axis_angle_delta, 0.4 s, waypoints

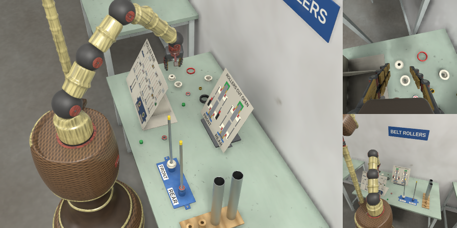R 380 621 129, -13 38 -92, 95 32 0, 62. Base. Camera 691 -1049 1539, -13 67 -73, 99 16 -3

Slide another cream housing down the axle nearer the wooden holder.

position: -1.2 3.0 -6.2; rotation: 0.94 -0.34 0.01 0.6
base: 0.0 0.0 0.0
